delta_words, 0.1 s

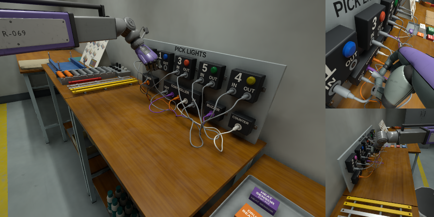R -24 212 820, 24 89 40, 69 13 -72, 0, tips 19 37 105, 19 56 103, 7 32 69, -8 29 64, -17 31 56. Base. Camera 390, 3 46 89, 100 -6 0

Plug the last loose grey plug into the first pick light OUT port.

R right 14 down 3 away 10 cw 4 open 1t503527478i506478481m500500500r499500499l500500501
